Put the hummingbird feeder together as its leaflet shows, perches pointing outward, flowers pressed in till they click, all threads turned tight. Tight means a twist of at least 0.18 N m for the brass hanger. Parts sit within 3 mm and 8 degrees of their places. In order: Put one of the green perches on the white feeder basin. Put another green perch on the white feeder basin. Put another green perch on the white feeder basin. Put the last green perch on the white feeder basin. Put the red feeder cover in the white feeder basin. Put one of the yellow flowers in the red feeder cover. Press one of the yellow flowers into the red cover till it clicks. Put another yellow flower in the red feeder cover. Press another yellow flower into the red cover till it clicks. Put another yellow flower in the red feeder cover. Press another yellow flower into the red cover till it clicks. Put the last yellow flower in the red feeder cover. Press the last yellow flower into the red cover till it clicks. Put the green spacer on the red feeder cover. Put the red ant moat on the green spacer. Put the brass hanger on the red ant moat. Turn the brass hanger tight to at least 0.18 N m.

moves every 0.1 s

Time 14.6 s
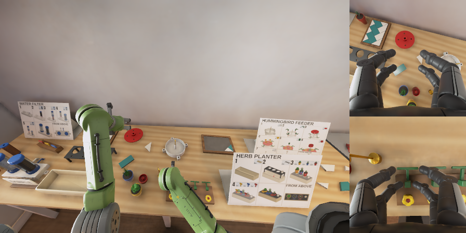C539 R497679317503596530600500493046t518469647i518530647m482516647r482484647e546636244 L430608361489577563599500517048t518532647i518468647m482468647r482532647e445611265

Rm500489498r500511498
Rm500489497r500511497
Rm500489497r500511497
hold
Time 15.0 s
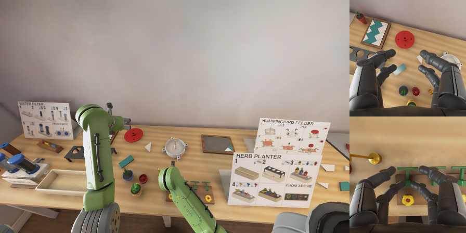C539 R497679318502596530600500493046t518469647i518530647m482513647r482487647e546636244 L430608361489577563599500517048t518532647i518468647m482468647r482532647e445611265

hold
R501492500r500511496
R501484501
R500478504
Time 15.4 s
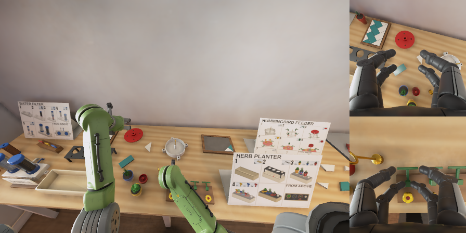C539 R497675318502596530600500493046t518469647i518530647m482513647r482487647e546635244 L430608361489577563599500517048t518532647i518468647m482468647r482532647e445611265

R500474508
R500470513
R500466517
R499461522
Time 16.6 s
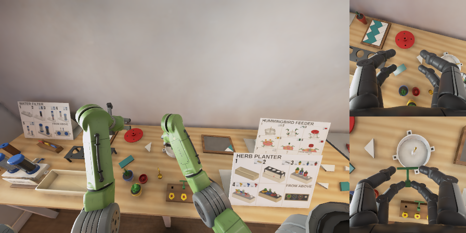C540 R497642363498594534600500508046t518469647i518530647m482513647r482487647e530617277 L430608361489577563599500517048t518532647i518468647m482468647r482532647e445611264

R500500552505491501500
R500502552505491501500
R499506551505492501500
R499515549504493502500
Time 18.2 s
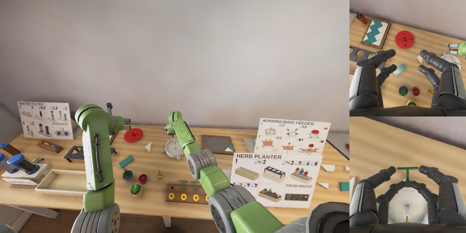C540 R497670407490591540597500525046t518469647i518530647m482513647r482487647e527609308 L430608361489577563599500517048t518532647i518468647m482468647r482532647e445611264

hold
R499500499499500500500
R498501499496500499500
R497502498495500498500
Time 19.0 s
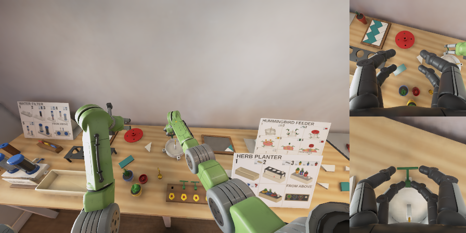C540 R496673406492593535597500525046t518469647i518530647m482513647r482487647e525605311 L430608360489577563599500517048t518532647i518468647m482468647r482532647e445611264

R502504497
R501504497
R501504498
R501504499
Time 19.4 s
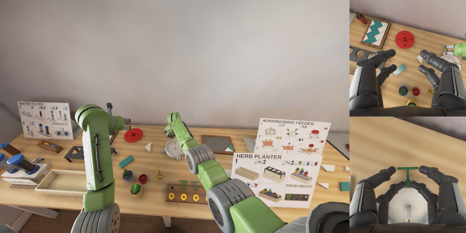C540 R496675406492593535597500525046t518469647i518530647m482513647r482487647e525606311 L430608361489577563599500517048t518532647i518468647m482468647r482532647e445611264

R501503499
R501503499
R501503499
R501503498
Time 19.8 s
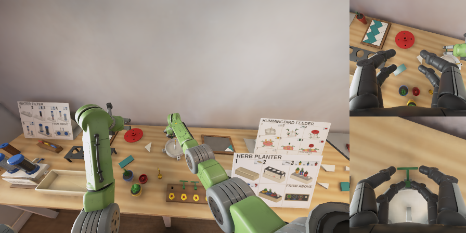C540 R496677406492593535597500525046t518469647i518530647m482513647r482487647e525606311 L430608360489577563599500517048t518532647i518468647m482468647r482532647e445611264

R501503498
R501504498
hold
R501499498
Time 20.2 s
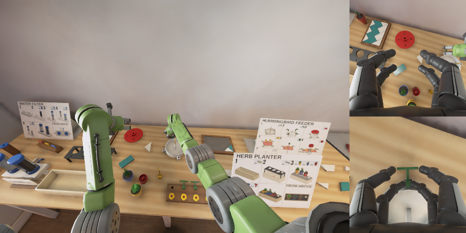C540 R496678406492593535597499525046t518469647i518530647m482513647r482487647e525606312 L430608361489577563599500517048t518532647i518468647m482468647r482532647e445611264

hold
hold
hold
hold
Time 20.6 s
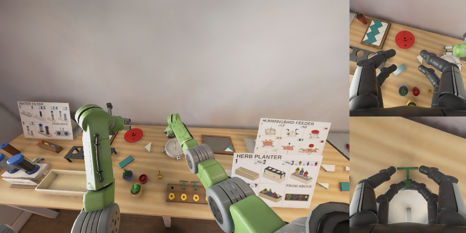C540 R496678406492593535597500525046t518469647i518530647m482513647r482487647e525606311 L430608361489577563599500517048t518532647i518468647m482468647r482532647e445611264

hold
Rm500494498r500506498
Rm500508500r500492500
Rm500507499r500493499
Rr500493499
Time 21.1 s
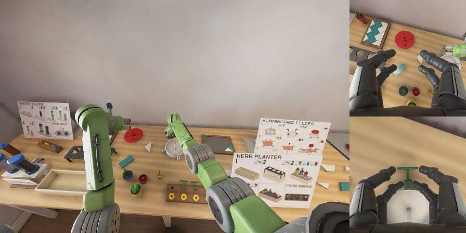C540 R496678406492593535597500525046t518469647i518530647m482518647r482482647e525606311 L430608361489577563599500517048t518532647i518468647m482468647r482532647e445611264

Rm500508499r500492499
Rm500510500r500490500
Rm500511500r500489500
Rm500509500r500491500
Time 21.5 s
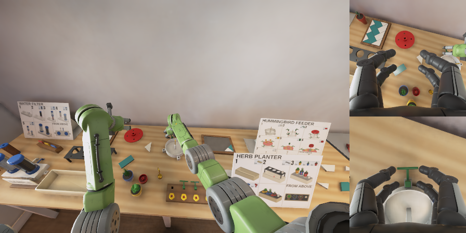C540 R496678406492593535597500525046t518469647i518530647m482528646r482471646e525606311 L430608360489577563599500517048t518532647i518468647m482468647r482532647e445611264

Rm500506500r500494500
hold
hold
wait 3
R501498497
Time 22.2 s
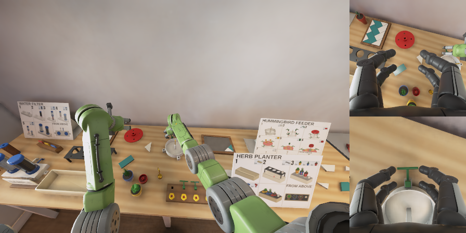C540 R496678406492593535597500525046t518469647i518530647m482532646r482467646e525606311 L430608360489577563599500517048t518532647i518468647m482468647r482532647e445611264

hold
hold
hold
R502491499 L508504498498506502500t500499500i500501500m500501500r500499500e500503504
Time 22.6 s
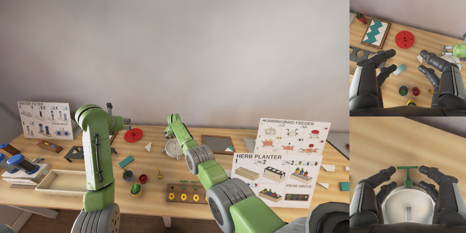C540 R496678406492593535597500525046t518469647i518530647m482532646r482467646e525606311 L430608360490577563599500516048t518532647i518468647m482468647r482532647e445611264

R503483498 L517509498496513505500e501507507
R508476494 L528516498492521508500e503512512
R513472490e504503496 L538522498489529511500e505509513
R520466487500501500500 L545526498488534512500
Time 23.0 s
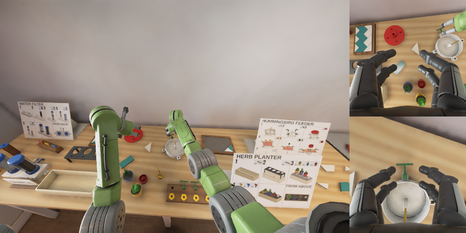C540 R500668403492593535597500525046t518469647i518530647m482532646r482467646e527609308 L444617360500584555597514480046t518531647i518469647m482469647r482531647e447616267

R526462483502502500500 L547527496488537512500
R531462479503504500500 L547527491488540512500
R534463478504505500500e508506489 L547526487489541511500e510501507
R535466477504506500500 L546526485490541510500
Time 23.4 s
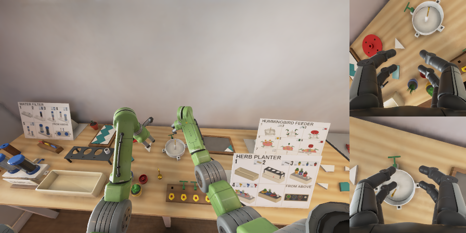C540 R512651395493591541598499519046t518469647i518530647m482532646r482467646e533614298 L464629355511592537564521427046t518531647i518469647m482469647r482531647e451616269

R535467477505506501500 L544525484490541509500
R536468477505506501500 L542525481491542508500
R536468477505507500500 L540523478492542506500
R536467476505507500500 L539522476492543505500
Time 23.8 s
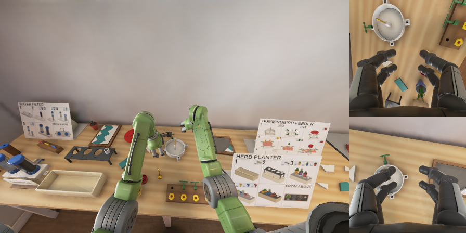C540 R527638385496587550600499509046t518469647i518530647m482532646r482467646e540618287 L482640346516598515505515401046t518531647i518469647m482469647r482531647e455616270

R536467476505507500500 L538520474492543505500
R536468477505507500500 L535520472492543503500
R536468477505507500500 L532519470492542502500
R535468477505507500500 L530518469493542501500
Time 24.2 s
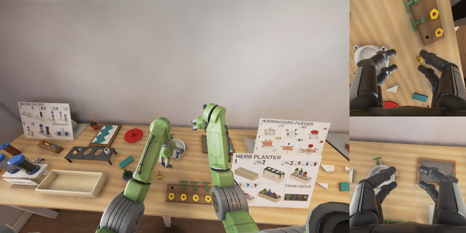C540 R543624375501582557600499499046t518469647i518530647m482532646r482467646e545619279 L497649333513599494444503417046t518531647i518469647m482469647r482531647e460614270

R534468477505507500500 L529517468493542500500
R533469478505506500500 L527517466492543498500
R530473481504505500500 L524515466491542497500
R522480485503505500500 L521515465491542496500
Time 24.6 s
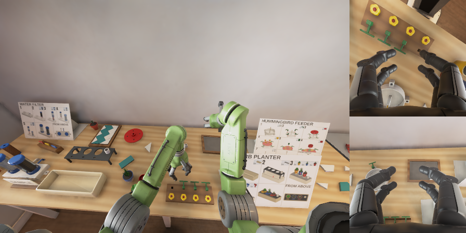C539 R556611367505578563600500491046t518469647i518530647m482532646r482467646e549617274 L507657318505597476405497468046t518531647i518469647m482469647r482531647e465612268

R514487490502503500500 L519516467491539496500
R507492495 L514522474493530497500
R502497498500501499500 L508526484496519498500e506510499
L503525492498510498500e502511499
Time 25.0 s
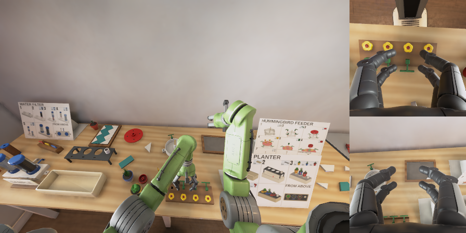C539 R559608365507577564599500489046t518469647i518530647m482532646r482467646e549616273 L512666308497594466400499508046t518531647i518469647m482469647r482531647e468612267

L500519497e500509499
Re500499499 L499510499
hold
hold
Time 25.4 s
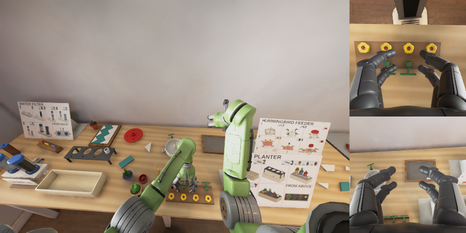C539 R559608365507577564599500489046t518469647i518530647m482532646r482467646e550616272 L513670308497594466400501509046t518531647i518469647m482469647r482531647e468614267

hold
hold
hold
R498500500
R497500500 L498500499
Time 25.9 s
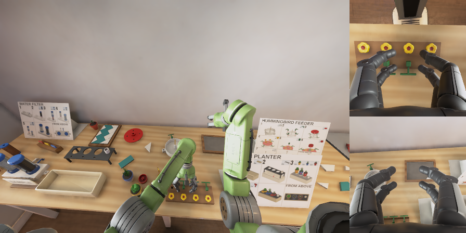C539 R559608365507577564599500489046t518469647i518530647m482532646r482467646e549616272 L513670308498594466400501509046t518531647i518469647m482469647r482531647e468614267

R498499499
hold
hold
hold
L499505499
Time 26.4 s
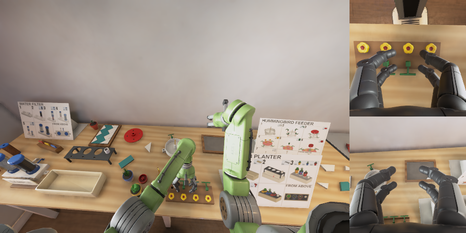C539 R558608366507577564599500489046t518469647i518530647m482532646r482467646e549616273 L512670308498594466400501509046t518531647i518469647m482469647r482531647e468614267

L499510500
L499515500500499500500e500506501
L499516500e500505501
L498515499
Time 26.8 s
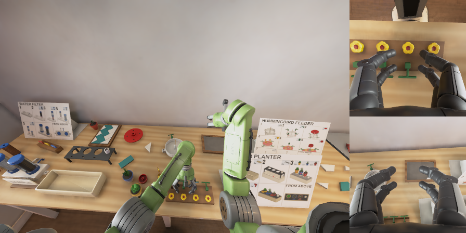C539 R558608366507577564599500489046t518469647i518530647m482532646r482467646e549616272 L512676308498594466400500508046t518531647i518469647m482469647r482531647e468616267

L498512499
L499506499
hold
hold
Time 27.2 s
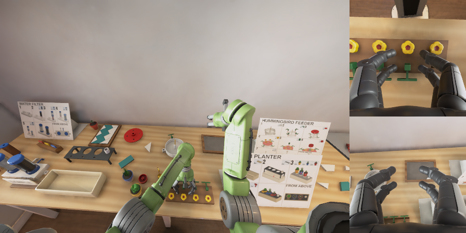C539 R558608366507577564599500489046t518469647i518530647m482532646r482467646e549615273 L512679308498594466400500508046t518531647i518469647m482469647r482531647e468618267

hold
Lm500508501r500492501
Lm500509501r500491501
L499500499m500509500r500491500
Lm500511499r500489499
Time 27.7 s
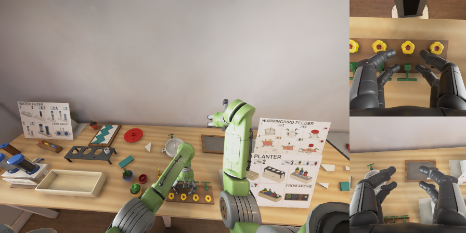C539 R558608366507577564599500489046t518469647i518530647m482532646r482467646e549615273 L512679308498594466400500508046t518531647i518469647m482476648r482524648e468618267

Lm500511499r500489499
Lm500511499r500489499
Lm500511498r500489498
Lm500511497r500489497
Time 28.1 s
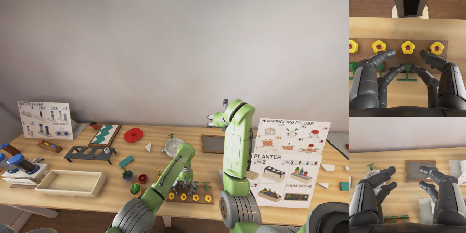C539 R558608366507577564599500489046t518469647i518530647m482532646r482467646e549615273 L512679308498594466400500508046t518531647i518469647m482486647r482513647e468618267

Lm500512496r500488496
hold
hold
L499492499
L499484500
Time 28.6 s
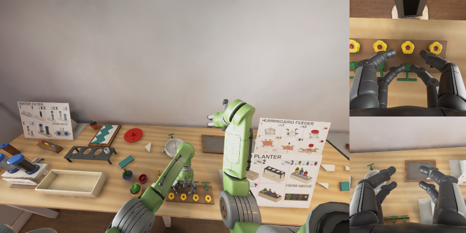C540 R558608366507577564599500489046t518469647i518530647m482532646r482467646e549615272 L512677308498594466400500508046t518531647i518469647m482487647r482513647e468618267

L498478503
L496474507500499501500
L493469514500497501500
L490467522500493500500
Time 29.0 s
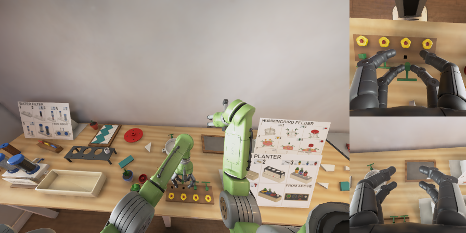C539 R558608366507577564599500489046t518469647i518530647m482532646r482467646e549615273 L510665314498594467400500504046t518531647i518469647m482487647r482513647e468610269

L485475532501481501500
L481486538501469502500
L479494540502463502500
L479497540502460502500
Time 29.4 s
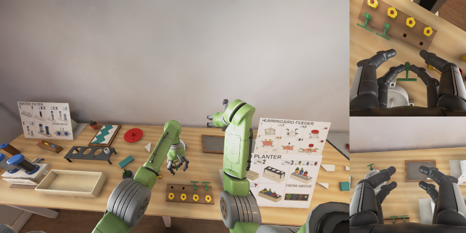C540 R558608366507577564599500489046t518469647i518530647m482532646r482467646e549615272 L503660330511595470409498459046t518531647i518469647m482487647r482513647e466604277

L480499539503460502500
L481499539503460502500
Re500499501 L481499539503459502500e490504513
L481499539503459502500
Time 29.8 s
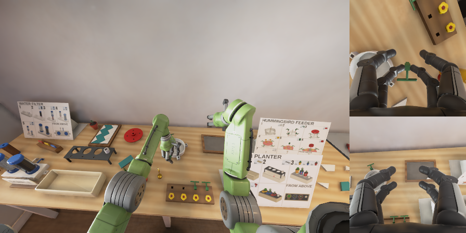C540 R558607365507577564599500489046t518469647i518530647m482532646r482467646e549615272 L496659348522596483449497414046t518531647i518469647m482487647r482513647e461603284

L481500540503459502500
L481500540503460503500
L481501540504460503500
L483504539504462502500
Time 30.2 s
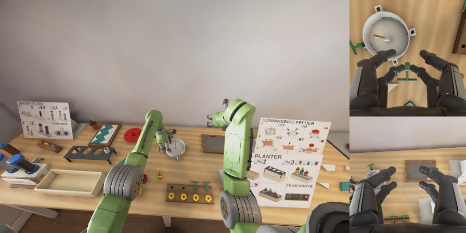C540 R558607365507577564599500489046t518469647i518530647m482532646r482467646e549615272 L488659367524597500506498400046t518531647i518469647m482487647r482513647e459602290

L485516533503473501500
L488526525502486501500
L493525514502494501500
L498518505
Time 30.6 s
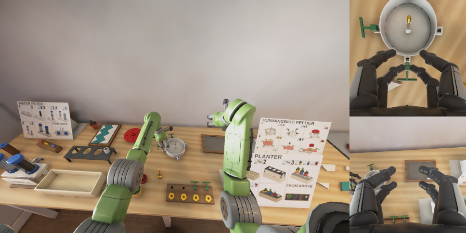C540 R558607365507577564599500489046t518469647i518530647m482532646r482467646e550615272 L484669376522597506526500403046t518531647i518469647m482487647r482513647e458603296

L500510499
hold
L500500498
hold
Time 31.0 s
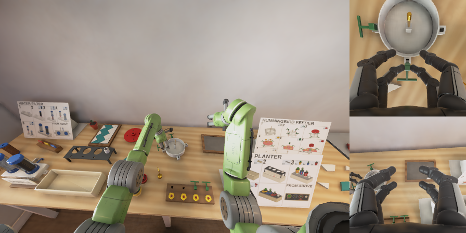C540 R558607365507577564599500489046t518469647i518530647m482532646r482467646e549615272 L484670377522597507526501403046t518531647i518469647m482487647r482513647e458605296

hold
L502501500500500499500
L503502500500500498500
L504502499499500497500
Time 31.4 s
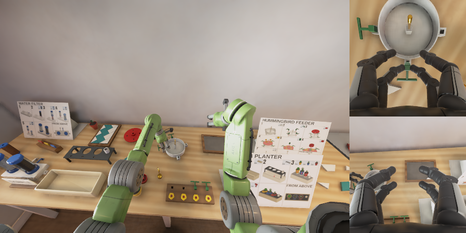C540 R558607365507577564599500489046t518469647i518530647m482532646r482467646e549615272 L485671377524597506526500403046t518531647i518469647m482487647r482513647e458605296

L502503499
L499504499
L498504498
L498504498
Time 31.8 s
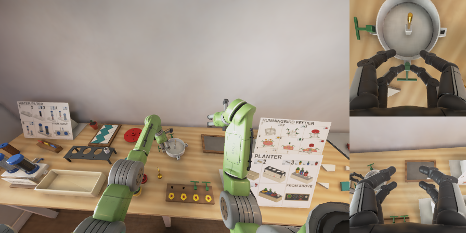C540 R558607365507577564599500489046t518469647i518530647m482532646r482467646e549615272 L485673377525597505526499403046t518531647i518469647m482487647r482513647e457606297

L498504498
L498504498
L499503498
L500504499
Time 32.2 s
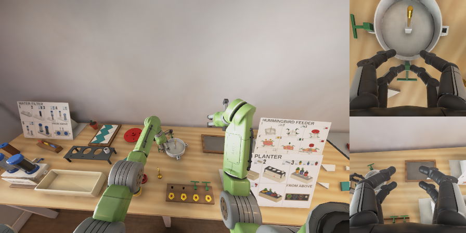C540 R558607365507577564599500489046t518469647i518530647m482532646r482467646e549615272 L485675376525597506526499403046t518531647i518469647m482487647r482513647e457607297

L500504499
L500504499
L500504499
L500503499
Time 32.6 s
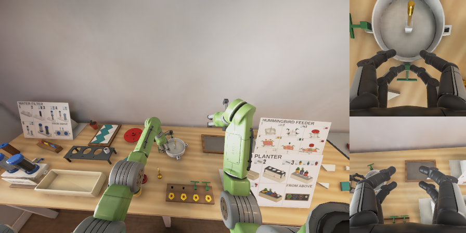C540 R558607365507577564599500489046t518469647i518530647m482532646r482467646e549615272 L485677377525597505526499403046t518531647i518469647m482487647r482513647e457607297

L500503499
L500504498
hold
hold
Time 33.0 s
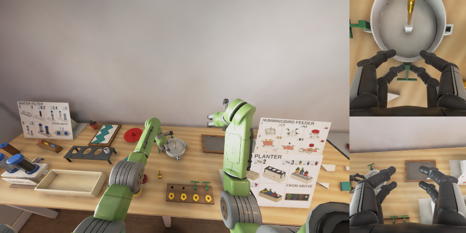C540 R558607365507577564599500489046t518469647i518530647m482532646r482467646e550615272 L485679377525597506526499403046t518531647i518469647m482487647r482512647e457608297

L500501499
hold
Lm500502499r500497499
Lm500492500r500507499
Lm500493499
Lm500493499r500507499
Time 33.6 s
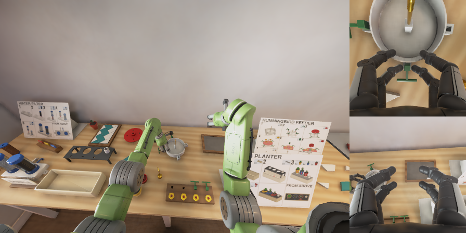C540 R558607365507577564599500489046t518469647i518530647m482532646r482467646e549615272 L485679377525597505526499403046t518531647i518469647m482482646r482518646e457608297

Lm500491500r500509500
Lm500489501r500511501
Lm500489501r500511501
Lm500492500r500509500
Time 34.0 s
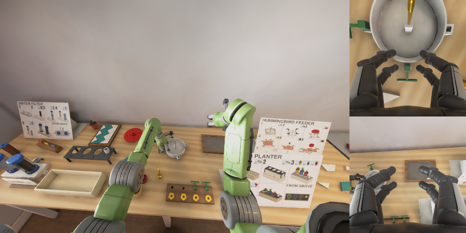C540 R558607365507577564599500489046t518469647i518530647m482532646r482467646e549615272 L485679377525597506526499403046t518531647i518469647m482471647r482529647e457608297

hold
Lr500503500
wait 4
L500499498
hold
L500499498
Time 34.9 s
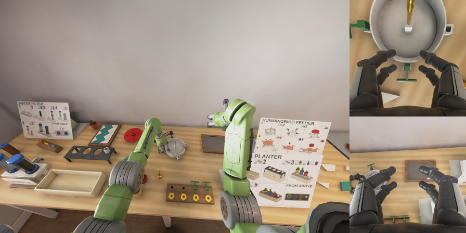C540 R558607365507577564599500489046t518469647i518530647m482532646r482467646e549615272 L485679376525597506526499403046t518531647i518469647m482468647r482533647e457608297

hold
hold
R497505494499500500500m500499500r500502500 L499491499
R493511488497500501500 L497483498
R489520479494499501500 L492477496
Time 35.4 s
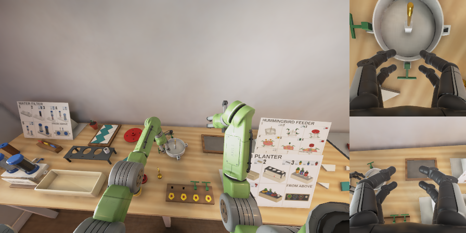C540 R557610363507578562599500489046t518469647i518530647m482532646r482468646e549616270 L485675376525597506526499403046t518531647i518469647m482467647r482533647e457607296

R485527472492499500500m500499500 L487473494
R483532468491500500500 L480465493501498499500e491492492
R481535466490500501500 L474460491501494499500e488493488
R481536466490499501500 L470459489503486498500
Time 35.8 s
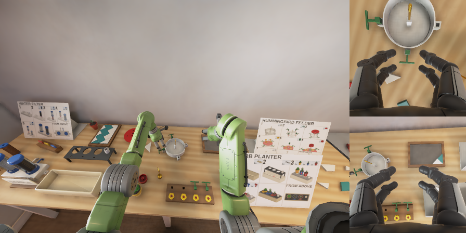C540 R550624350506585552599500490046t518469647i518530647m482531646r482469646e547620259 L477662374525596508530501404046t518531647i518469647m482467647r482533647e453604292

R482537466490499501500 L468460489505479496500
R482537466490500501500 L467461488507473495500e488502468
R482536466489500501500 L466461488508470495500
R482536466489499501500 L466462487508469495500
